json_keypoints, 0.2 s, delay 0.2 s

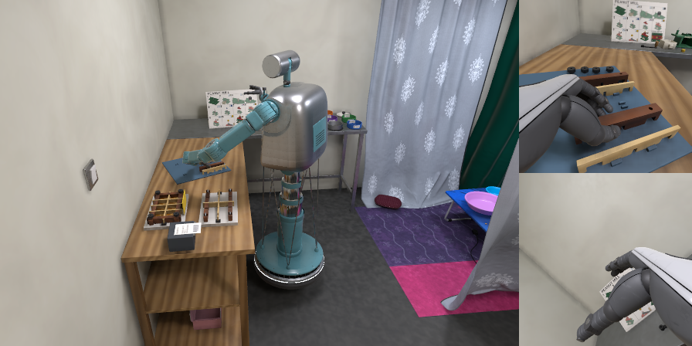R 499 -326 402, 97 23 7, 22 -97 11, 96, tips 15 -12 123, 21 106 124, 4 106 125. L 508 153 39, -35 -60 -72, -86 50 0, 25, tips 15 -27 124, 21 -67 125, 4 -67 125. Base. Camera -785 1673 1020, 46 -76 -47, -86 -51 -1
{"right": {"points": [382.9, -353.3, 394.2, 486.7, -269.8, 395.7, 512.1, -382.2, 408.8], "thumb": [15.0, -12.0, 123.1], "index": [21.2, 105.6, 124.3], "middle": [4.0, 106.3, 125.3]}, "left": {"points": [549.3, 225.3, 124.8, 488.4, 164.2, 38.5, 526.8, 141.8, 38.7], "thumb": [15.0, -27.3, 124.1], "index": [21.4, -66.8, 125.2], "middle": [3.8, -66.8, 125.2]}, "base": [0.0, 0.0, 0.000]}

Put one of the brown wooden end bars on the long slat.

{"right": {"points": [382.7, -353.2, 394.3, 486.6, -269.6, 395.9, 512.0, -382.1, 409.0]}, "left": {"points": [549.1, 224.7, 121.4, 491.5, 162.0, 34.9, 523.5, 143.2, 35.1], "thumb": [15.0, -32.3, 124.1], "index": [21.4, -62.8, 125.2], "middle": [3.8, -61.8, 125.2]}, "base": [0.0, -0.2, 0.000]}
